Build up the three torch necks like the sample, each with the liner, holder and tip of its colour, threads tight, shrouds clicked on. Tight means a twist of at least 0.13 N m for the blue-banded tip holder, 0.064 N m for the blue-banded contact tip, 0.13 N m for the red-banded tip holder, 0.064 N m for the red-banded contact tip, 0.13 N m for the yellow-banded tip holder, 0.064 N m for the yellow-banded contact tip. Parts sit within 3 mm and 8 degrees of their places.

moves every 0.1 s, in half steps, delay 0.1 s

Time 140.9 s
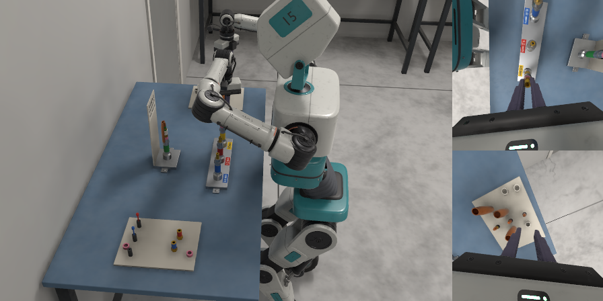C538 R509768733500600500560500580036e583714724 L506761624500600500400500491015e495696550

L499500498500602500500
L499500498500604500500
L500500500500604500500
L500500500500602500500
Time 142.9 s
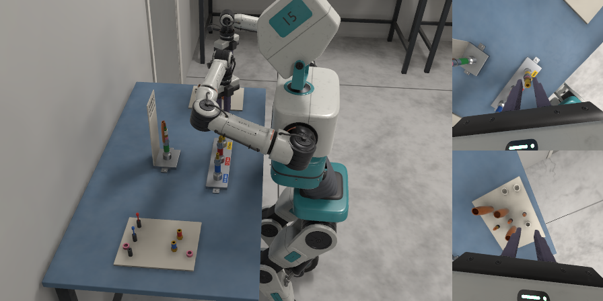C538 R509768733500600500560500580036e583714724 L506761624500600500568500573028e492704551

L500502500500396500500
L500502500500396500500
L500502500500396500500
L500502500500396500500
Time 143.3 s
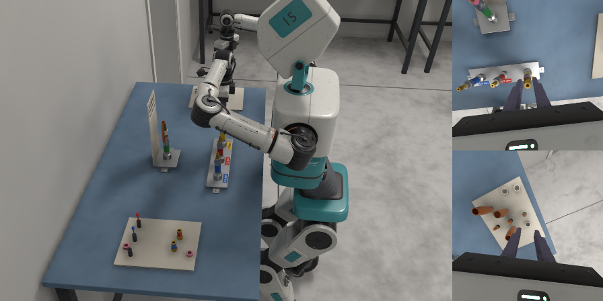C538 R509768733500600500560500580036e583714724 L506761624500600500495500600028e493700550

L500502500500396500500
L500502500502396499500
L500502500500396500500e507476497
L500502500500396500500
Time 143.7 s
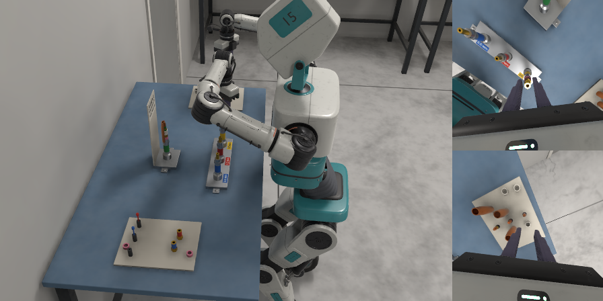C538 R509768733500600500560500580036e583714724 L506762624500600500425500566028e494697550

L500502500500396500500e504490498
L500504500500398500500
L500504500500398500500
L500502500500396500500
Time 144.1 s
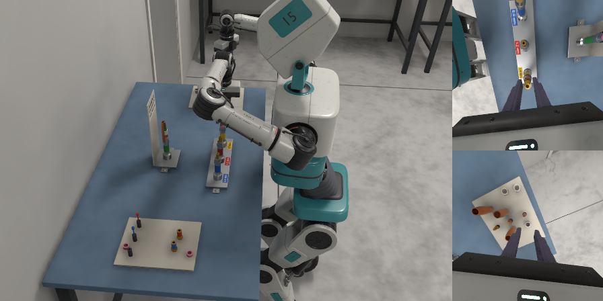C538 R509768733500600500560500580036e583714724 L506763624500600500400500492028e496693550

L502502499500396500500
L500502500501396502500
L500502500501396502500
L500502500500396500500
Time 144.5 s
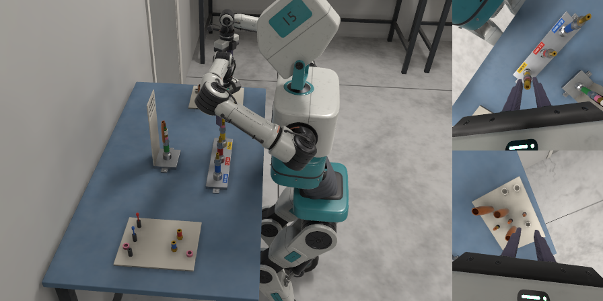C538 R509768733500600500560500580036e583714724 L506763624500600500436500423028e498689550

L500502500500396500500e519470503
L500502500500396500500
L500502500500398500500
L500502500500398500500
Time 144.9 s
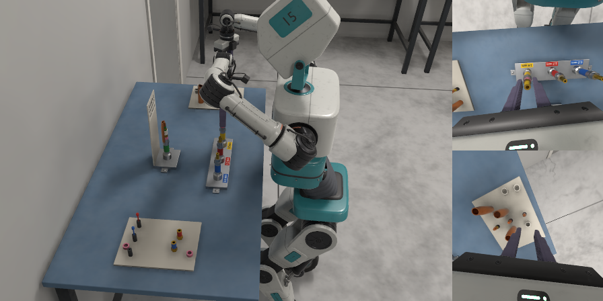C538 R509768733500600500560500580036e583714724 L506764624500600500511500401028e502682550

L500502500500396500500
L500502500500398500472e533464509
L500500500500410500500
L500498500500426500500
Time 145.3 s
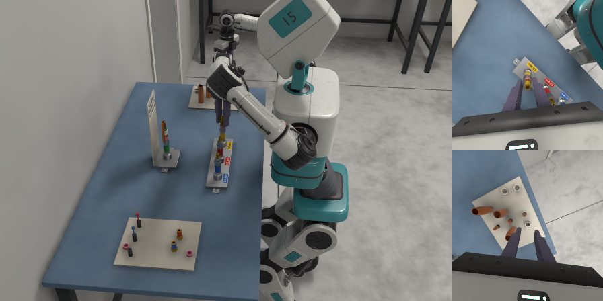C538 R509768733500600500560500580036e583714724 L506764624500600500577500437028e507676552

L500500500500458500500
L500500500500486500500
hold
hold
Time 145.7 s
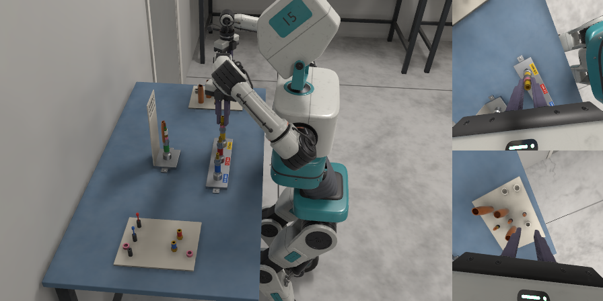C538 R509768733500600500560500580036e583714724 L506764624500600500592500460019e511673553

hold
hold
L500500500500532500500
L500500500500566500500
L500500500500584500500
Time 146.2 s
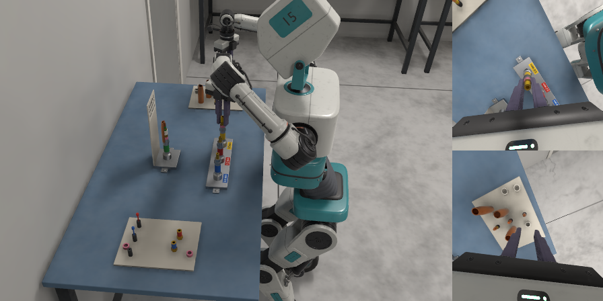C538 R509768733500600500560500580036e583714724 L506764624500600500583500445019e510673553

L500500500500594500500
L500500500500600500500
L500500500500600500500
L500500500499600498500
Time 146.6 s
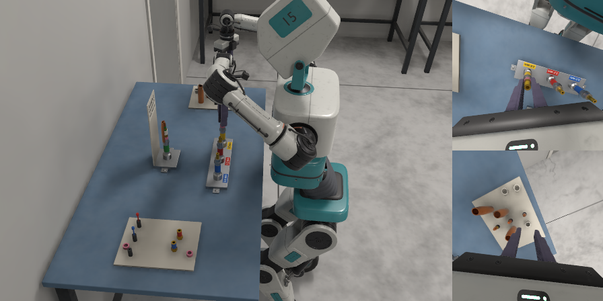C538 R509768733500600500560500580036e583714724 L506764624500600500525500403019e504679551

L500500500499600498500
L500500500500600500500e485522496
L500500500500600500500
L500500500500600500500
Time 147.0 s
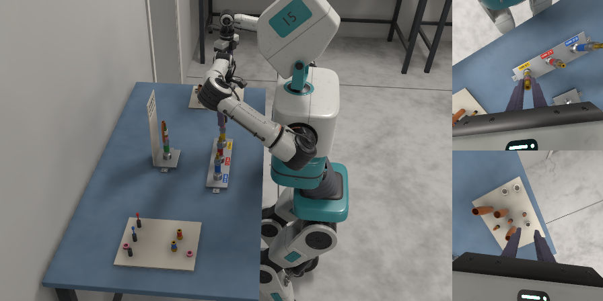C538 R509768733500600500560500580036e583714724 L506764624500600500451500413019e500685550

L500500500500600500500
L500500500500602500500
L500500500500602500500
L500500500499600498500
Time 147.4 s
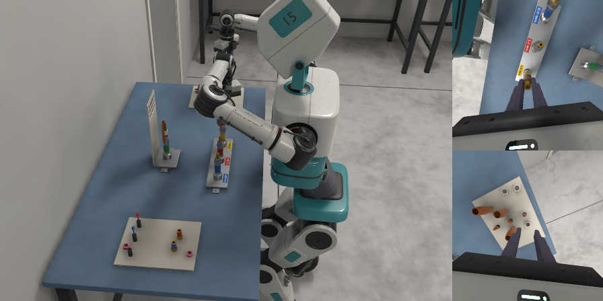C538 R509768733500600500560500580036e583714724 L506764624499600500404499473019e497691550

L500500500499600498500
L500500500500600500500e493516499
L500500500500600500500
L500500500500600500500
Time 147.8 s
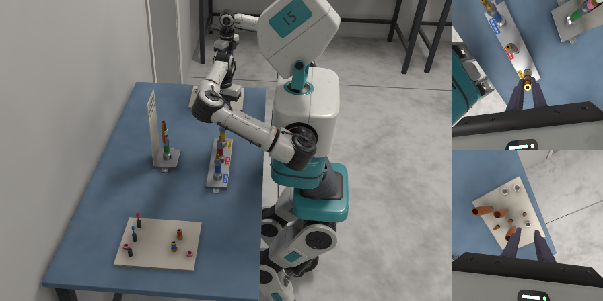C538 R509768733500600500560500580036e583714724 L506764624500600500412500547019e495696550

L500500500500602500500
L500500500500602500500
L500500500500602500500
L500500500500602500500
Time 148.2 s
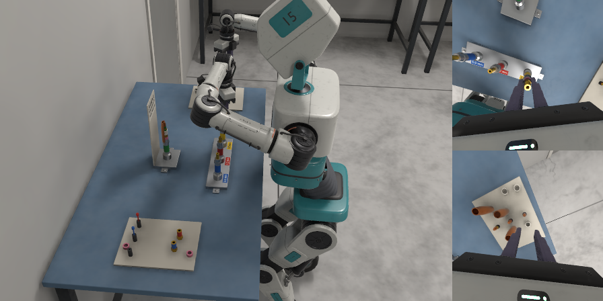C538 R509768733500600500560500580036e583714724 L506764624500600500470500595020e493700550

L500500500500600500500
L500500500500600500500
L500500500498602501500
L502500499498602501500
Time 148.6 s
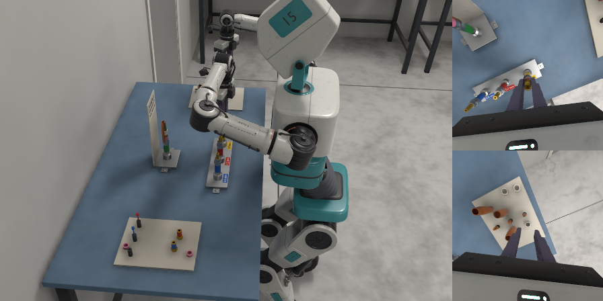C538 R509768733500600500560500580036e583714724 L506764624500600501545500589019e492705550

L502500499500600500510
L500500500500586500500
L500500500500566500500
L500500500500538500500
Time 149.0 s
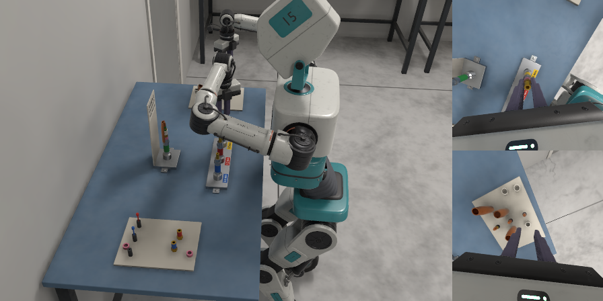C538 R509768733500600500560500580036e583714724 L506764624500600500591500540018e492708551

hold
hold
hold
L500502500500500500500
hold
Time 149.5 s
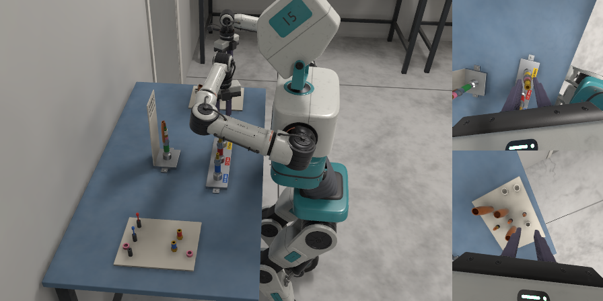C538 R509768733500600500560500580036e583714724 L506764624500600500595500530030e492708551

L500500500
hold
R500504500
R501524502
R502548504
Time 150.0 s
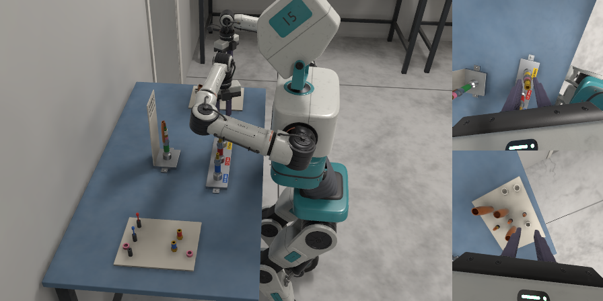C538 R509769733500600500560500580036e583714724 L506764624500600500595500530030e492708551

R501574502
R500590500
R500578500
R500556500
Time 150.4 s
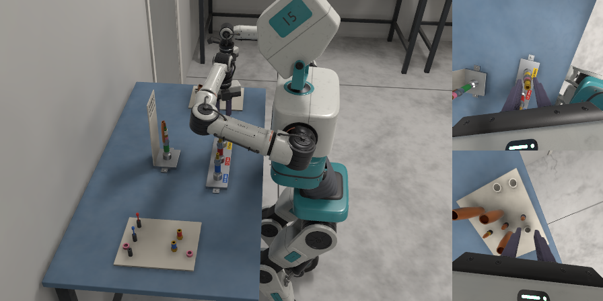C538 R509786733501600500560500580036e584717725 L506764624500600500595500530030e492708551

R500532500
R500516500
hold
hold
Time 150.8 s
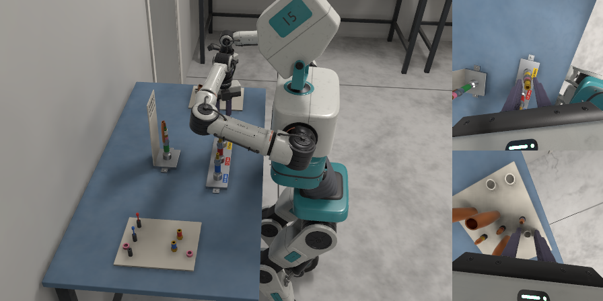C538 R509792733500600500560500580036e584719725 L506764624500600500595500530030e492708551

R500500500500500500477
hold
hold
hold
hold
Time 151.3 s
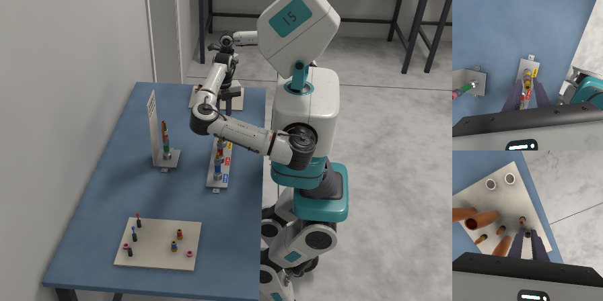C538 R509792733500600500560500580020e584719725 L506764624500600500595500530030e492708551

hold
hold
R500500500500500500490
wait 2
R500480500 L500478500500492500500e504480500
R500454500 L500452500500484500500
R502426499 L498432496500480500500
R500410496 L496426491500478500494e513450494
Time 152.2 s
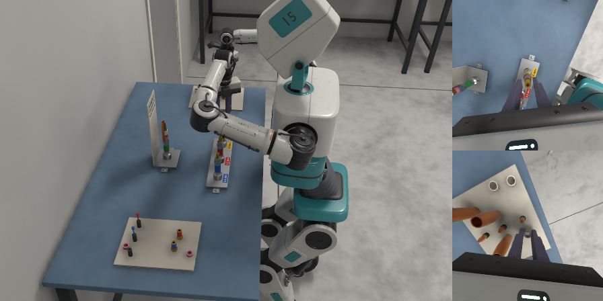C538 R509787733500600500560500580020e584718725 L506759624500600500593500536030e492705551

R499404483 L483446472500474500500e506458473
R500408465 L469474450500474500500
R497426440e492476497 L455500430500476500504
R496446418e489472496 L448514418499476498500
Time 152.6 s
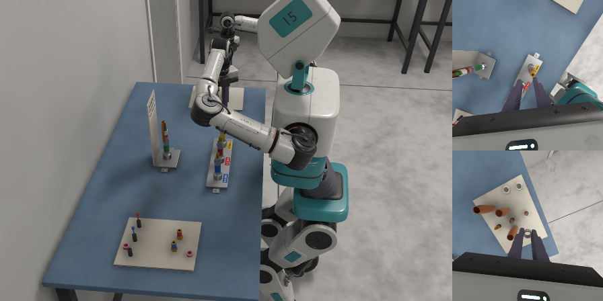C538 R509767729500600500560500580020e583715724 L502748618500600500585500553029e493697545

R497466405 L445520411499474498500
R496480399 L444522409498474501500
R497486396 L445522411498476501500
R497488396 L445520413498476501500
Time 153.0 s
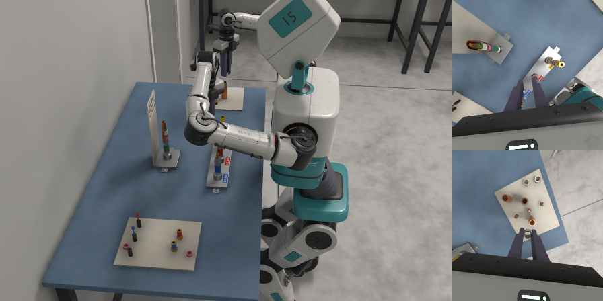C538 R509758709500600501560499580020e580710724 L490751599500600501573500568024e490701525

R495488397 L445520411500476500500
R495488397e463466486 L445522411499476498500e513516422
R494486395e460460483 L445522411497474499500
R494486395e453460477 L443520412498474501500
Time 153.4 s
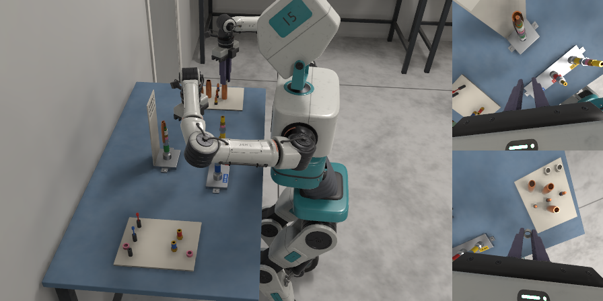C538 R508755686500600501560499580020e572704721 L478756579501600501559499581024e492706507

R495488397e448460473 L445520411498476501500
R495486397 L445520411498476501500
R496486394 L445520411498474501500
R494486395 L445522411500474500500
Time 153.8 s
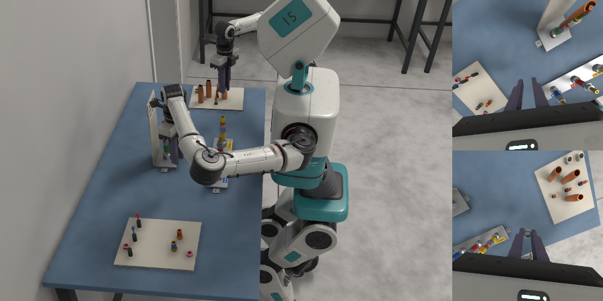C538 R507752664500600501560499580020e560694715 L466761559500600500542500591024e497710493

R495488397e444456448 L443522412501476502500
R495488397e448456442 L443520412499476503500
R495488401e449464440 L445520411498474501500
R495490410e454472442 L445522413498474501500
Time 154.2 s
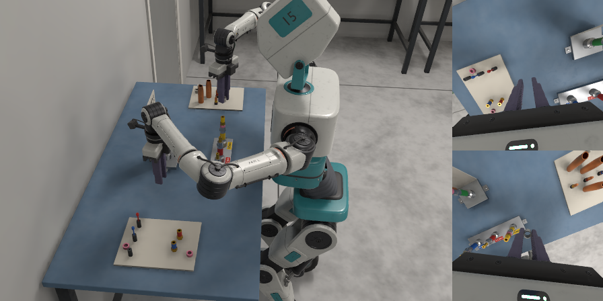C538 R507749641500600501560499580020e547684703 L453765539500600501524499597024e502713484

R496494434498500501500e469480455 L446522415498476501500
R498498457 L450520419498476501500
R499500478 L461516437499476503500
R499504492 L472514458499478503500
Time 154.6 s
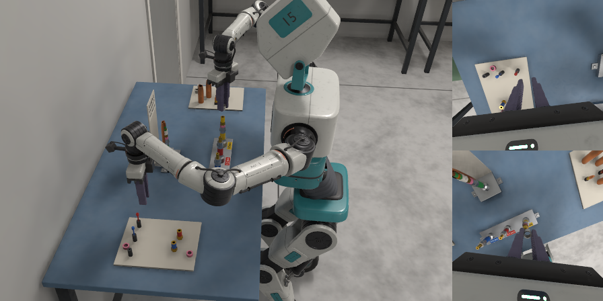C538 R506748625500600501560500580020e540679692 L442770520501600500505500600024e504716481

R499504498 L484512479498484501500
L495510494500490500500
L500506500
hold
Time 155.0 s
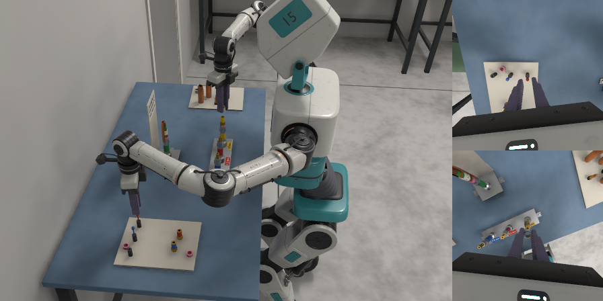C538 R506748624500600500560500580020e539680692 L438773514501600500492500600024e504717480

hold
R500516500
R500532500
R501532502
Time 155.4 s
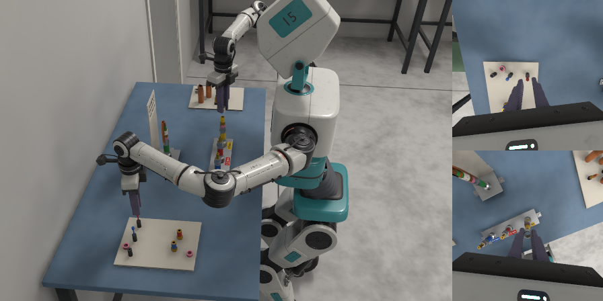C538 R506750624500600500560500580020e538680692 L438773514500600500492500600024e504717480

R500524500
R500518500
R500512500
hold
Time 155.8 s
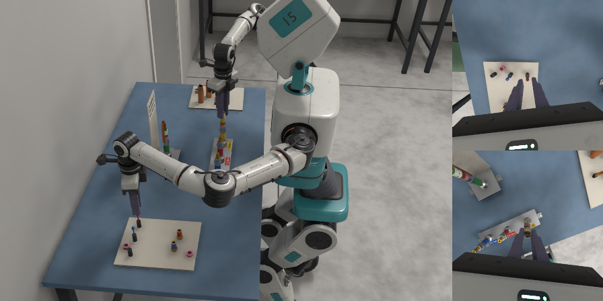C538 R506755624500600500560500580020e537682692 L438773514500600500492500600024e504717480

hold
R500500500
hold
R500502500
R500516500
R500528500
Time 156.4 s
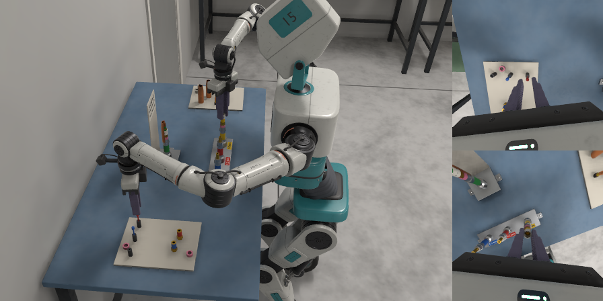C538 R506757624500600500560500580020e537683692 L438773514500600500492500600024e504717480

R500526500
R500514500500500500514e500498500
R500506500500500500512
hold
